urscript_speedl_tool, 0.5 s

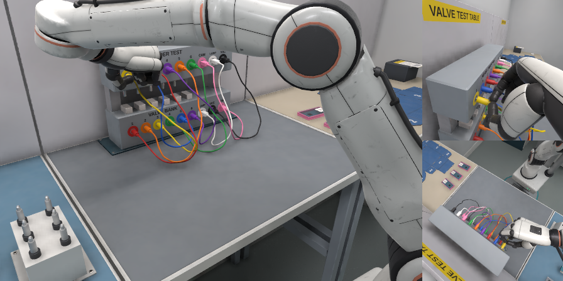R -191 253 823, -13 82 56, 77 -28 58, 0, tips 23 56 155, 26 76 157, 9 62 102, -14 58 91, -30 56 82. Base. Camera 1312, 1 45 89, 100 -1 0

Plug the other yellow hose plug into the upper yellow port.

speedl(in_tool([0.010, 0.002, -0.002, 0.00, 0.00, 0.00]), a=5)
rq_move(255)
set_thumb([0.001, 0.005, -0.001])
set_index([0.002, -0.006, -0.002])
set_middle([0.001, 0.000, -0.005])
set_ring([0.000, 0.000, -0.002])
set_little([0.001, 0.000, -0.002])
set_base([0.000, 0.000, 0.000])
